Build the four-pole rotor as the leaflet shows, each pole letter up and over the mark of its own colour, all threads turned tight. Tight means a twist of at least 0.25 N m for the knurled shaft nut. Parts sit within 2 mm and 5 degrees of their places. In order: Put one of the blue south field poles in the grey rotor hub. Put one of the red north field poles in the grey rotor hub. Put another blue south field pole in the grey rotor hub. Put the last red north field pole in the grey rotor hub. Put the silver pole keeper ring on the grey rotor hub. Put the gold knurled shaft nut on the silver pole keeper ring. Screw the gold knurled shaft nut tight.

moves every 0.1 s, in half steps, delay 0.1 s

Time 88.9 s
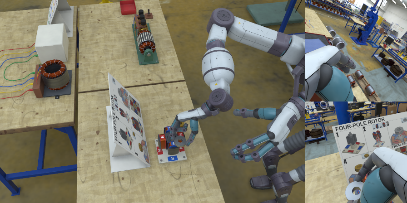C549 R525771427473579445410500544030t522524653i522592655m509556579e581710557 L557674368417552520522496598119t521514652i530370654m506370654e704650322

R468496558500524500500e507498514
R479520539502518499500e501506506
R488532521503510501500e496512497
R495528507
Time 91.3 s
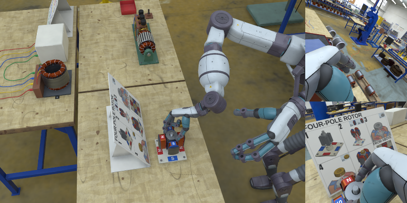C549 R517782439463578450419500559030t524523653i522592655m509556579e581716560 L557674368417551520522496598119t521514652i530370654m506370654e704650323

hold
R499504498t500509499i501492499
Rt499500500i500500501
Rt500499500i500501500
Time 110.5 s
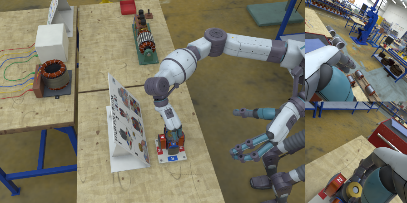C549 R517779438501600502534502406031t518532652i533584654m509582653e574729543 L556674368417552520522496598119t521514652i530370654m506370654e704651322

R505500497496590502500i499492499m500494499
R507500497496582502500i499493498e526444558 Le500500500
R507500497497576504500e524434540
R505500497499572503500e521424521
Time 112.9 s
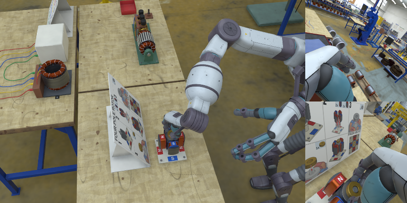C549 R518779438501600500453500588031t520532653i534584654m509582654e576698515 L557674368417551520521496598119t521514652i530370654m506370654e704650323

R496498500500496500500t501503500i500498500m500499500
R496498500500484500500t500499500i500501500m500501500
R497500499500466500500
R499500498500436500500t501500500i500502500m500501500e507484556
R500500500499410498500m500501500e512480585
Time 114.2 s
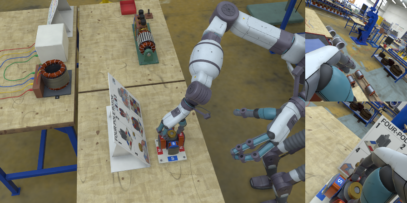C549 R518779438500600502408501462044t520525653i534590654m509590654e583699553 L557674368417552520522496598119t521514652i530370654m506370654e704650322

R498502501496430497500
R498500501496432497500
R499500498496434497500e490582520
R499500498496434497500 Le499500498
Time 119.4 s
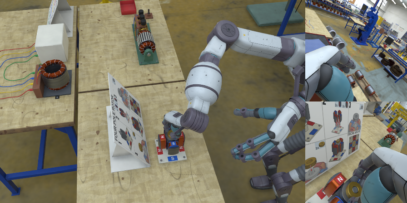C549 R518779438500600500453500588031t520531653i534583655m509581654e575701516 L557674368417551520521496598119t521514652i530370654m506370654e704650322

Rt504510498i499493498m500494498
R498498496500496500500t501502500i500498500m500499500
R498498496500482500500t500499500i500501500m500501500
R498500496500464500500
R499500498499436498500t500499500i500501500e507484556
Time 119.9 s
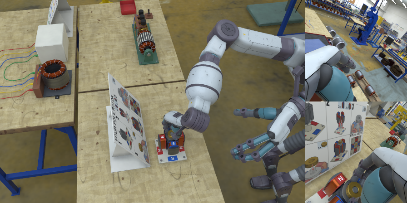C549 R518779438500600500447500585034t519530653i534585655m509583655e575701517 L557674368417551520522496598119t521514652i530370654m506370654e704650322

R499500498499410498500m500500499
R501500502497396499500t500496500i500503500m500502499e516488606
R503500501497392499500t501495500i500505500m500507499
R503500501496390497500m500507500e521510617
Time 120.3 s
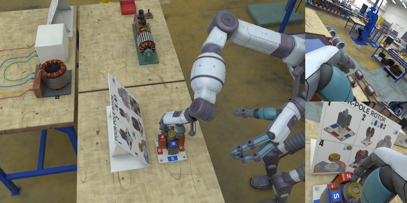C549 R517779438500600501408500539039t519527653i534587655m509586654e577698531 L557674368417551520522496598119t521514652i530370654m506370654e704650322

R503502501496392497500t502499500m500504500
R501500502495400498500m500500501e520524592
R501502502495408498500m500499500e520516573
R500500500495416498500
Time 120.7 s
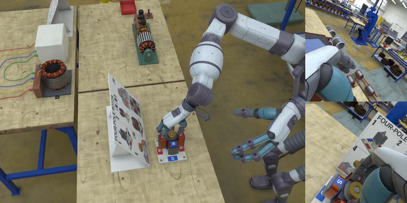C549 R518779438500600502405501469045t521525653i534590655m509591655e581701551 L557674368417551520522496598119t521514652i530370654m506370654e704650322

R500498500495422498500e509526542
R498500501496428497500
R498500501496430497500
R498502501496432497500e494554514
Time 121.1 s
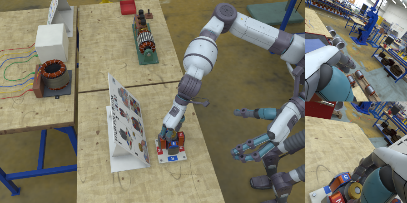C549 R518779438500600502430501429045t521525653i534590655m509590654e583705559 L557674368417552520522496598119t521514652i530370654m506370654e704651322

R498502501496432497500e488552499
R498500501498432496500
R499500498498426496500
R499504498498422496500e475568459
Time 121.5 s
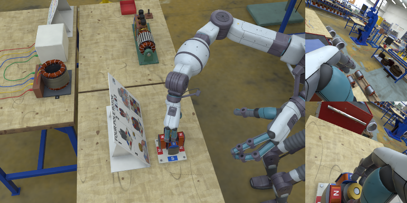C549 R518779438500600501475501403045t521525653i534590655m509590654e581715560 L557674368417551520521497598119t521514652i530370654m506370654e704650322

R499502498499416498500
R499500498501406497500e470544415
R499494498501398497500
R501498497500394496500e473516375
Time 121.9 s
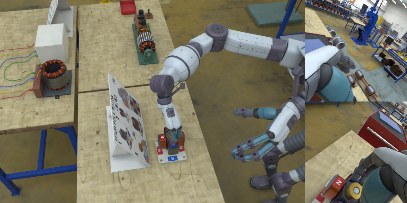C549 R517779438499600500535500406045t521525653i534590655m509590654e576727550 L557674368417552520521496598119t521514652i530370654m506370654e704651323

R501504497502402495500
R500500496503420496500
R501502497504446498500
R500498500504472498500
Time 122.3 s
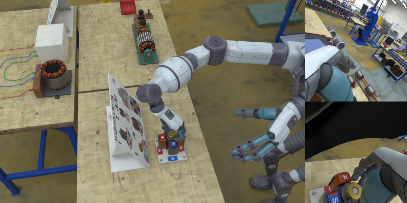C549 R517779438500600499582499443045t521525653i534590655m509590654e572730528 L557674368417552520521496598119t521514652i530370654m506370654e704649322

hold
hold
hold
R502500499t500501500i500497499m500499500
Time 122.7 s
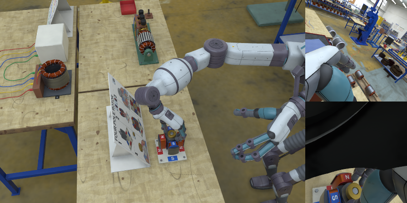C549 R518779438501600500586499450045t521525653i534590655m509590654e571730522 L557674368417552520521496598119t521514652i530370654m506370654e704650322

Rt500504500i500493499m500495500
R500500500500502500500t500508500i500491500m500492500
R500500500500506500500t500499500i500494500m500490500e499492507
R500500500500518500500i500496500m500495500
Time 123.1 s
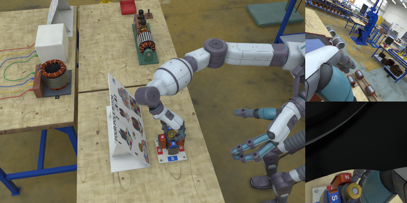C549 R517779438501600500586500449035t521528653i534583655m509584654e571730522 L557674368417552520522496598119t521514652i530370654m506370654e704650322

R503500501501536502500t500501500i500499500m500499500
R501500502499566503500t501509499i499497499m500499499
R502502504499592503500t501516498i499494499m500496498e520496619
R502502504498606501500t502519496i499492498m500494497
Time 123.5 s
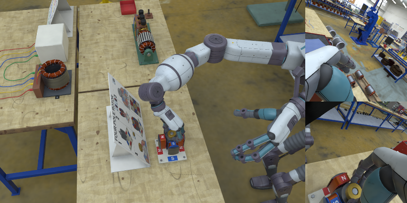C549 R517779438500600502565501424033t520528653i534581654m509581654e572730531 L557674367417552520522496598119t521514652i530370654m506370654e704651322

R503500501498606501500m500494498e533470618
R504502500496598502500t504518496i498489497m499491497
R504500500496590502500e532446580
R504502500496582502500 Le501500502
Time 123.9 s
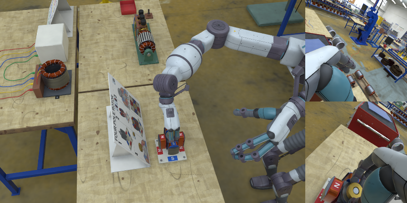C549 R517779438501600502501502400030t519530653i534580654m509580654e577724552 L557674368417551520522496598119t521514652i530370654m506370654e704650322

R505502502496574502500e523434538
R507502501499570503500 Le498508501
R504500500499568503500e518422505
R504502500501568502500t506517496
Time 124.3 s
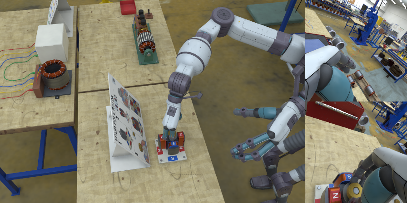C549 R517779438501600501452501412030t518530653i534580655m508581654e582711560 L557674368417552520521496598119t521514652i530370654m506370654e704649322

R504500500501568502500e509444487
R504502500501568502500
R506502499501574502500
R506502499501578502500
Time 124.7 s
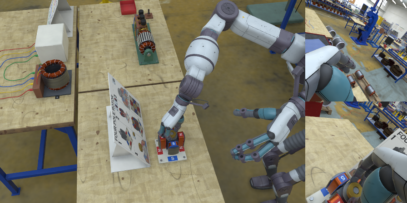C549 R517779438501600500418501443030t520531653i534581655m508581654e584700558 L557674368417552520522496598119t521514652i530370654m506370654e704650322

R506502499503586501500e489464432
R504500498503596501500
R505500497505604502500e483466392
R504500498505608502500
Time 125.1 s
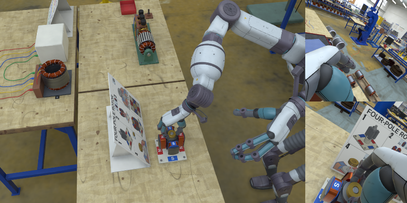C549 R517779438501600499400501502030t521531653i534582655m508581654e582694547 L557674368417552520521496598119t521514652i530370654m506370654e704650322

R503500496505608502500e483488377
R503500496505608502500
R503498496505600502500e488510393
R501498497504580500500
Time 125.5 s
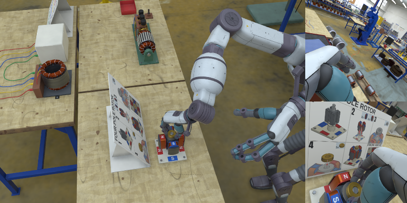C549 R518779438500600499427501569030t522531653i534582655m508580654e579692526 L557674368417552520521496598119t521514652i530370654m506370654e704650323

R501498497504554500500
R501498497502528499500
hold
Rt502516497i498488497
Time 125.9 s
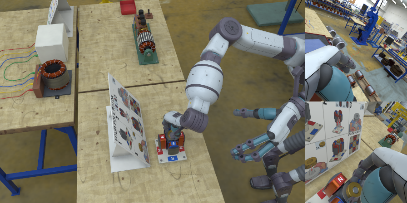C549 R518779438501600500454501589030t522531653i534582655m508580654e577695514 L557674368417552520521496598119t521514652i530370654m506370654e704650322

hold
Rt501513498i499490498m500493498
Rt500505499i500496499m500497499
R501498497500496500500t500500499i500501500m500500499
R501500497500484500500t500499500m500501500
R502500499500468500500e505484524
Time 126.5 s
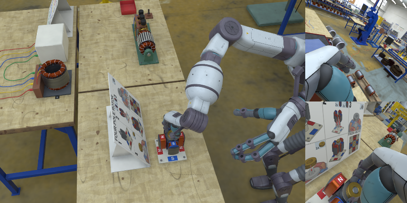C549 R518779438501600500453500588032t521530653i534583655m508581654e577696514 L557674368417552520522496598119t521514652i530370654m506370654e704650322

R500500500500438500500t500499500i500500499m500501500
R500500500499412498500t500497500i500502500m500502500e513476582
R500502500497396499500t500495500i500507499m500507499
R503500501497392499500i499508499m501508499e517496614
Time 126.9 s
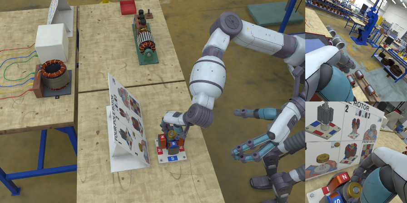C549 R517779438501600501423500564036t521528653i534585655m508584655e578692523 L557674368417551520522496598119t521514652i530370654m506370654e704650322

R503500501497392499500t500499500i499504500m501506500
R501500502496394497500t500501500m501501500e519520613
R501502502495400498500i500499500
R498500501495410498500m500499500e518518578
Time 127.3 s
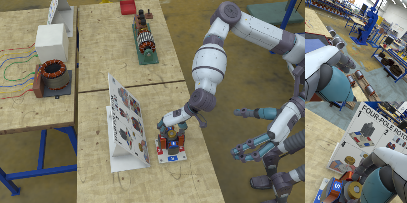C549 R518779438501600502400501495046t521525653i533591655m509591654e581693544 L557674368417551520522496598119t521514652i530370654m506370654e704650322

R500500500495418498500
R498500501496424497500e508524545
R498502501496430497500
R498500501496432497500
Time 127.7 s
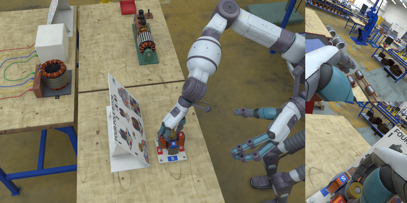C549 R518779438500600502420501440045t521526653i533591654m509590654e584698556 L557674368417551520522496598119t521514652i530370654m506370654e704650322

R498500501496434497500e489586528
R498502501496434497500i500499500
R498504501498432496500
R498500501498428496500
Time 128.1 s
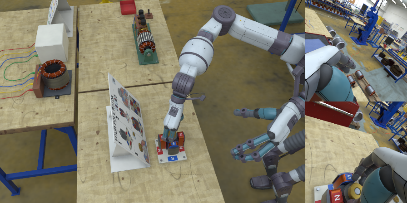C549 R518779438499600501455501411045t521526653i533591654m509590654e582711561 L557674368417552520522496598119t521514652i530370654m506370654e704650322

R499500498498424496500
R499502498498418496500
R499502498500410496500e471548421
R500502500500400496500
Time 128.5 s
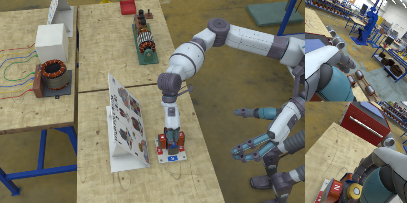C549 R518779438499600500506500400044t521526653i533590654m509590654e578726555 L557674368417552520521496598119t521514652i530370654m506370654e704650322

R499500498501394497500e470518379
R501500497503398496500
R500496496503414496500
R502500499503438496500
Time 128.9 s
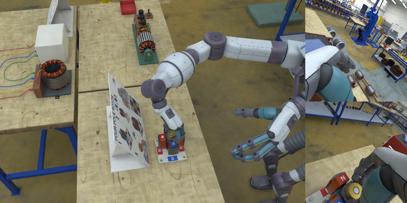C549 R517779438499600499568500427044t521526653i533590654m509590654e573731534 L557674368417552520521497598119t521514652i530370654m506370654e704650322

R500500500504466498500e494492447
hold
hold
R501500502502500499500
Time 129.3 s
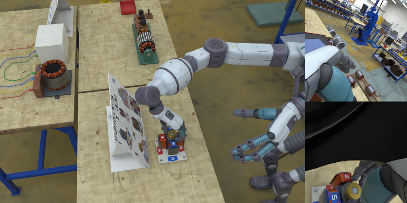C549 R517779438500600499586500450044t521526653i533590654m509590654e571730523 L557674368417552520521496598119t521514652i530370654m506370654e704650322

Ri500501500
Rt500503500i500497500m500497500
Rt500507500i500494500m500493500
R500500500500502500500t500510500i500490500m500491500
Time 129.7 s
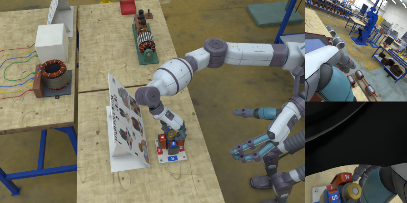C549 R518779438500600500586500450041t522527653i533588654m509589654e571730523 L557674368417552520521496598119t521514652i530370654m506370654e704650322

Rt500501500i500501500m500501500
R502500499500512500500t500504499i500502500m500502500
R502500499500528500500t501510497i500498499m500499499
R503500501500554500500t502517496i499494499m500494498e508500572
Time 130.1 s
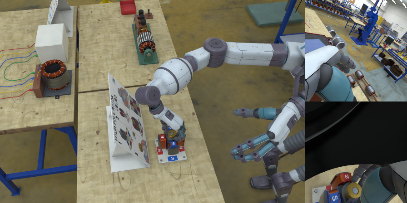C549 R517779438500600500583500445037t521529653i533586654m509586654e571730523 L557674368417552520522496598119t521514652i530370654m506370654e704650322

R503500501500582500500
R505500502501602502500t503518496i499493499m500495499e522490623
R507500501499608503500e530480626
R506500499496602502500m499495499
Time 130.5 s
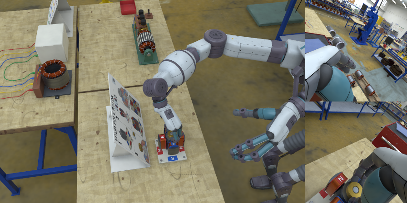C549 R517779438500600503540502409031t519531653i533583654m509582653e574730540 L556674368417552520522496598119t521514652i530370654m506370654e704650322

R506500499496592502500t505517496e532456589
R506502499496586502500t506517496
R505500497497578504500
R505502497499574503500e522430527
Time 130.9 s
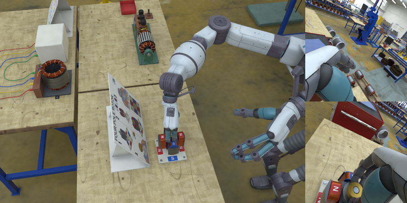C549 R517779438501600501478501402031t518531652i533583654m508582653e579721557 L557674368417552520522496598119t521514652i530370654m506370654e704650322

R505502497499570503500 Le500498500
R505502497501568502500e514426497
R505500497501568502500e509446491
R505502497501568502500
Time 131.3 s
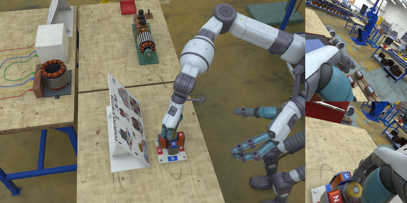C549 R517779438501600501440501420031t518532652i533584655m508583654e583707560 L557673368417551520522497598119t521514652i530370654m506370654e704650322

R505502496501572502500t507516497i499492498m500494498
R505502496501578502500
R503500496503584501500
R503500496503594501500e483468419
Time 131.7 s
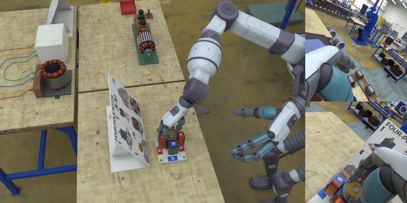C549 R517779439501600500409501458031t519533653i533585655m508583654e583700556 L557674368417552520521496598119t521514652i530370654m506370654e704651322

R502500495504602503500
R500500496504606503500e480474385
R500500496505608502500
R498500496505608502500e484496379
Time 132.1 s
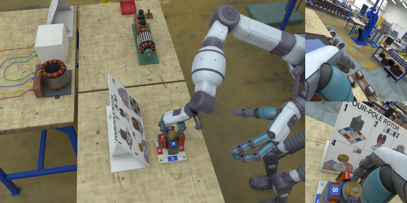C549 R518779438501600499403501524031t521532653i533585655m508583653e580696539 L557674368417552520521497598119t521514652i530370654m506370654e704650322

R498500496505604502500
R498498496504586500500t503515496i499490497
R496498497504564500500e492518433
R497498499503534501500
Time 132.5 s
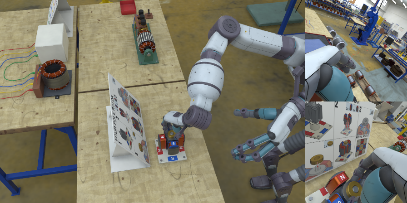C549 R518780438501600499445501583031t520532653i533584654m508582654e576697520 L557674368417552520521496598119t521514652i530370654m506370654e704650322

hold
hold
hold
Rt504515497i499492498
Rt502507499i500496499m500497499
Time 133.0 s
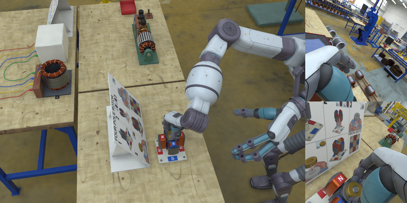C549 R518780438501600500453500588031t520532653i533584654m508582654e576698515 L557674368417552520521496598119t521514652i530370654m506370654e704650322

R497498499500498500500t500499500i500501500m500501500
R497498499500484500500
R497498499500466500500m500501500
R500500500500436500500t501500500i500501500m500501500e508480554
R501500502499410498500t500499500i500502500m500501500
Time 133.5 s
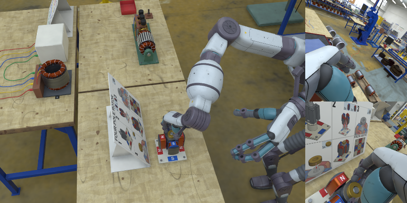C549 R517779438501600500440500580035t520530653i534586654m508584654e576698518 L557674368417552520522496598119t521514652i530370654m506370654e704650322

R504500503499394498500t500496500i500504500m500504500e516486606
R501500502497392499500t500496500i500503500e518498616
R501500502496392500500m500503500
R500502500495392498500e520522610
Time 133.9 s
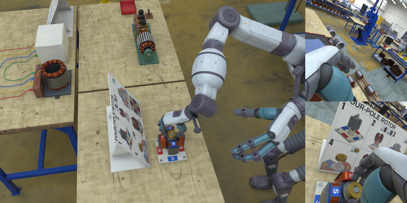C549 R517779438501600502402500521042t520526653i534589654m508588654e579695535 L557674368417551520522496598119t521514652i530370654m506370654e704650322

R500502500495400498500t501500500m501501500
R500500500495408498500i500501500e519514571
R503500501496416497500
R500498500496424497500m500501500
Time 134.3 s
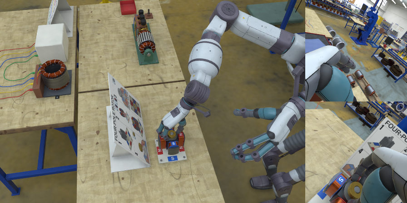C549 R518779438500600502411501455044t521526653i534590654m509590654e583699553 L557674368417552520522496598119t521514652i530370654m506370654e704650322

R500500500495430498500e502542537
R498502501495432498500
R497500499496432497500e488580517
R499502498498432496500
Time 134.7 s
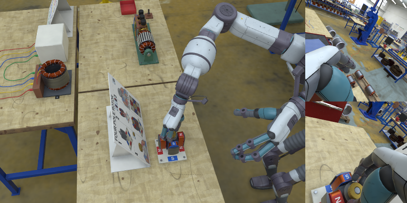C549 R518779438500600501442501418044t521526653i534590654m509591654e583705560 L557674368417551520522496598119t521514652i530370654m506370654e704650322

R500502500498432496500
R500502500499428498500
R500500500499422498500
R499500498498416496500
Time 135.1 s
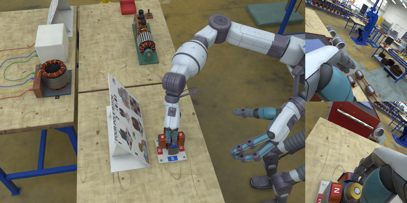C549 R518779438499600501487501401044t521526653i534590654m509591654e580721559 L557674368417552520521496598119t521514652i530370654m506370654e704650322

R498500496498408496500e471546418
R498502496500400496500
R498500496501394497500e470514374
R501500497503398496500
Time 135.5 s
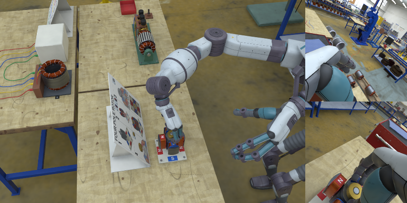C549 R517779438500600499549500413044t521526653i534590654m509591654e575731545 L557674368417552520521497598119t521514652i530370654m506370654e704650322

R501498497503416496500
R502500499503442496500e491494418
R500500500504472498500
hold
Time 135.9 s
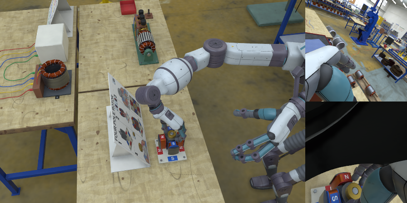C549 R518779438501600499586499449044t521526653i534590654m509591654e571732525 L557674367417552520521496598119t521514652i530370654m506370654e704650322

hold
hold
Ri500499500
Rt500504500i500496500m500496500
